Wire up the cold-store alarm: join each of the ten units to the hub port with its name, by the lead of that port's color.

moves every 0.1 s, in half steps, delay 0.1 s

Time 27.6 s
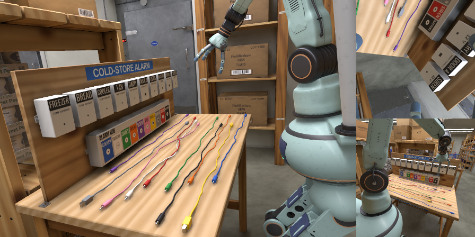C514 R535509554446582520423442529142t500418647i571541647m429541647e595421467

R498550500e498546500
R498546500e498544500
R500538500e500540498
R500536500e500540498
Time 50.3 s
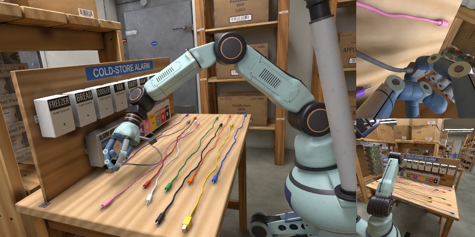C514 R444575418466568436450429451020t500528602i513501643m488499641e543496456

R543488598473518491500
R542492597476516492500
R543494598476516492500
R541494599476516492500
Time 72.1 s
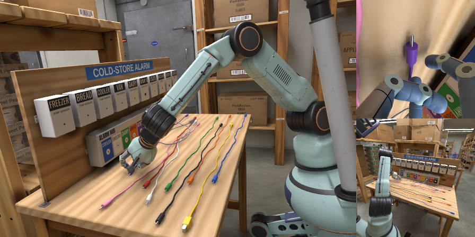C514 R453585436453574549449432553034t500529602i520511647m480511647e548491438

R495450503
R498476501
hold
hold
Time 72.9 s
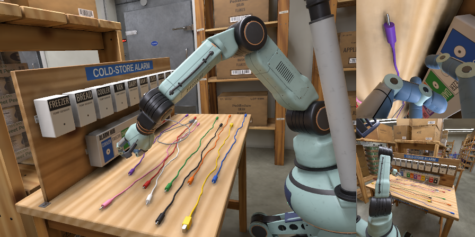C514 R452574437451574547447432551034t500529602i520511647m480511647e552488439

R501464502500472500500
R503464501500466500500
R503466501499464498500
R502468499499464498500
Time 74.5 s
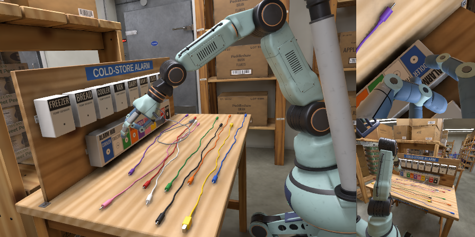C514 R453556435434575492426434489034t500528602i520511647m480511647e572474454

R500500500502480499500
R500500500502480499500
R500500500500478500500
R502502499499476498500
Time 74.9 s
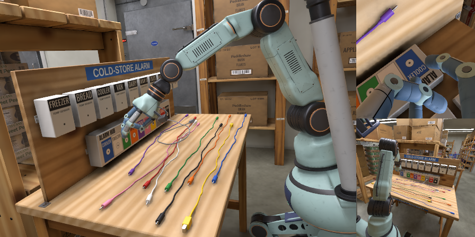C514 R453556435436575482428434478034t500529602i520511647m480511647e572474455

R502504499499474498500
R499506498500468500500
R499508498500466500500
R499510498502464499500
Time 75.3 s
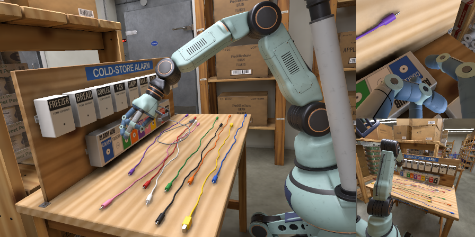C514 R453557434442575469434434463034t500528602i520511647m480511647e570475457

R498510497502464499500
R499514498499464498500
R499514498499462498500
R497516499500462500500
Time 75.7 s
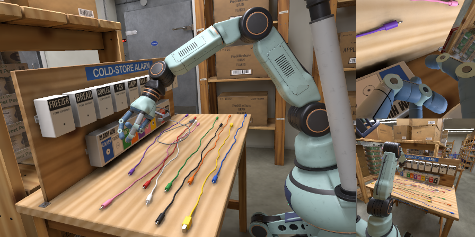C514 R453559433453576455446435447034t500529602i520511647m480511647e564479458

R499518498500464500500
R500520500499466498500
R497520499499464498500
R497522499500464500500
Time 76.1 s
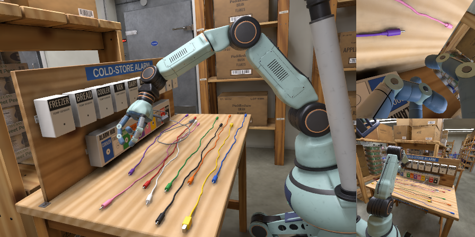C514 R453563432467576444462435434034t500528602i520511647m480511647e556484460

R498522501500464500500
R498520501500468500500
R497518499499472498500
R499514498499478498500
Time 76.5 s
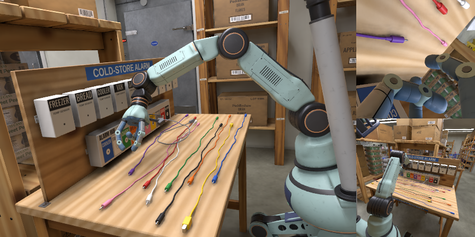C514 R453568432482576438480435426034t500529602i520511647m480511647e547492462

R499510498500486500500
R500506500
R500502500500498500500
hold
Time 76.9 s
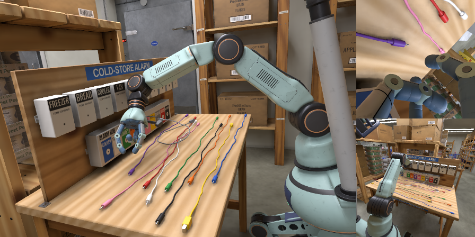C514 R453570432488576436487435425034t500529602i520511647m480511647e543496463

hold
R500516500504502500500
R501534502508504497500
R499546503511504498500
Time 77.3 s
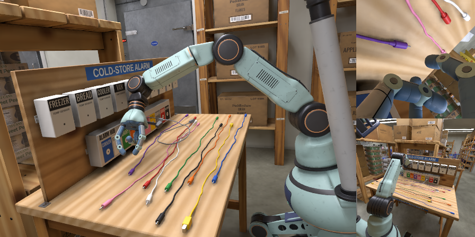C514 R453572432488578438486437424034t500528602i520511647m480511647e543497462

R499552503511504498500
R498550501509502499500
R501546502504502500500
R501534502
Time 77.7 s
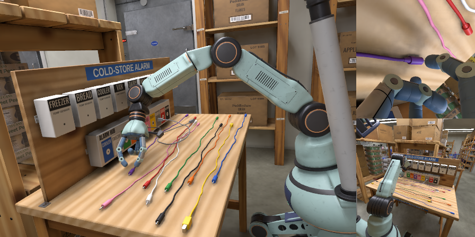C514 R453583433488582443483442420034t500529602i520511647m480511647e541499461

R500520500
R500510500
hold
hold
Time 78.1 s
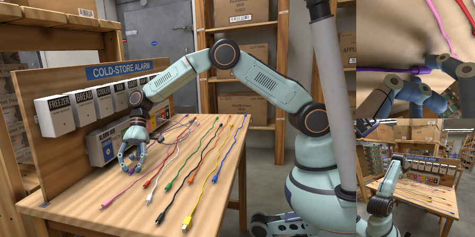C514 R453587433488582444483442420034t500528602i520511647m480511647e540500462

hold
Ri484491497m516491497
Ri478487488m522487488
Ri477487487m523487487
Ri477488483m523487483
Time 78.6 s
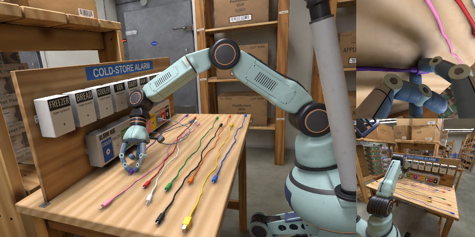C514 R453587433488582444483442420019t500529602i511504644m489505644e540500462

Ri476492483m524491483
Ri475495482m525494482
Ri475496483m525495483
hold
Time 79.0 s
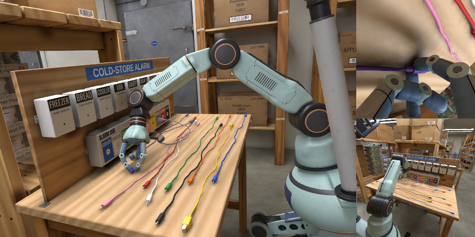C514 R453587433488582443483442420017t500528602i511500642m489500642e540500462

hold
hold
R502492503502506499500
R502480506500514500500
R505470511500522500500
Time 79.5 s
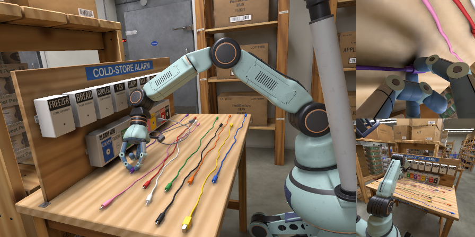C514 R453585433486582444480443421017t500529602i511500642m489500642e540499462

R509468518500528500500
R513466525500532500500
R515464531500536500500
R517466539500536500500
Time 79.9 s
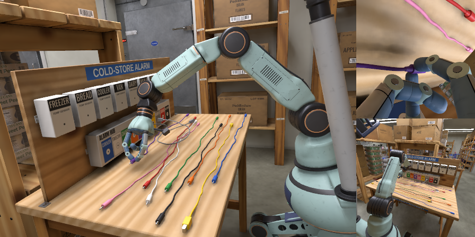C514 R455578438474582448463442427017t500529602i511500642m489500642e548491462

R519466545500534500500
R520466551500534500500
R521468553502534499500
R522472557502536499500
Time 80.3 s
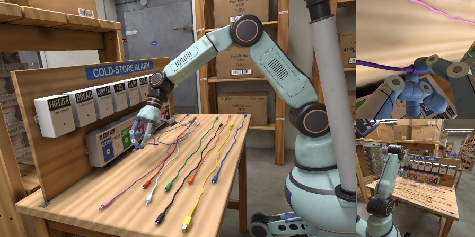C514 R459571448461581457445442440017t500528602i511500642m489500642e559483463

R523474559500536500500
R523474563500534500500
R522476562503534501500
R523480563503536501500
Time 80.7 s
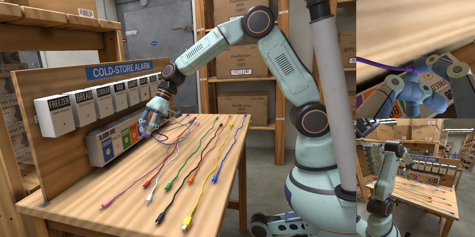C514 R464565462451581469432442456017t500529602i511500642m489500642e569477463

R523482563500536500500
R521486563500534500500
R518488562500534500500
R516492556500534500500
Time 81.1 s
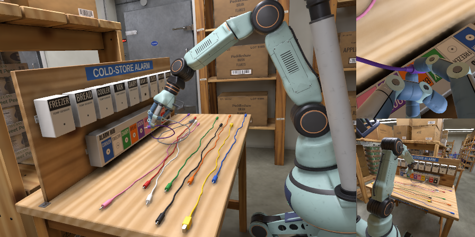C514 R468561476444581483423441476017t500528602i511500642m489500642e577473463

R514494555502536499500
R513500551502536499500
R510504546500536500500
R506506539500534500500
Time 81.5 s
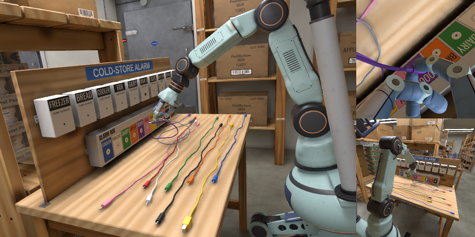C514 R471561488442581498419442497017t500529602i511500642m489500642e580472462

R502510534502534499500
R500514526502532499500
R497516518501528502500
R496514512501524502500
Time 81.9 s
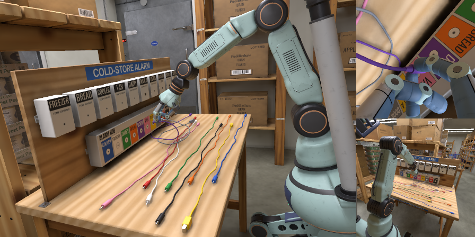C514 R472563496443581512420442517017t500529602i511500642m489500642e580472462

R494512506500518500500
R495510503500512500500
R495508503500510500500
hold
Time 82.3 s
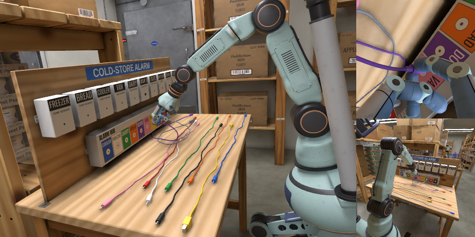C514 R471566497445581519423441526017t500528602i511500642m489500642e578472462

R500500500
hold
hold
R490508495
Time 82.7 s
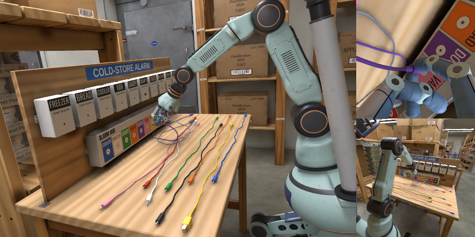C514 R470566497445581520424441527017t500529602i511500642m489500642e577473462

R481516488
R474522485500498500500
R472524485
R472520489
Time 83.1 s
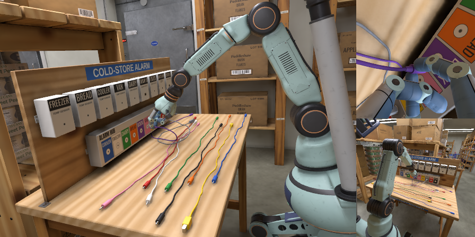C514 R466569495445581520423441527017t500528602i511500642m489500642e574474463

R475514494
R483506499
R488500503498498501500
R489500505
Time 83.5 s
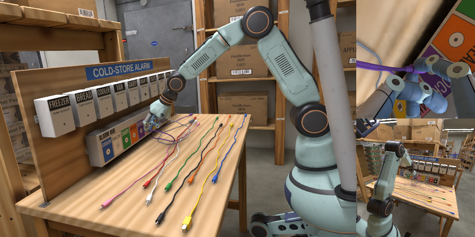C514 R461572494445581520423441527017t500529602i511500642m489500642e569477464

R487502506500500500500
R489500505
R492500503
R494500502
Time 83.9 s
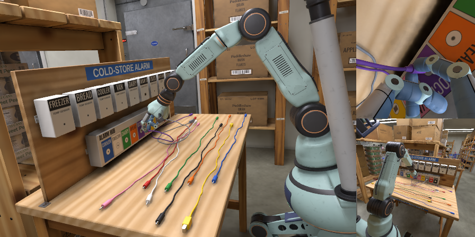C514 R459572495445581519423442526018t500529602i511499642m489499642e567478464

hold
R498500501
hold
R498500501
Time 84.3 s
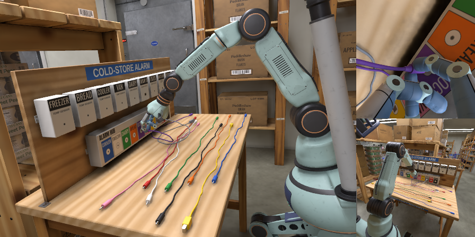C514 R459572495445581519423442526018t500528602i511499642m489498642e566478464

R494500502
R490500504
R487500506
R487500506
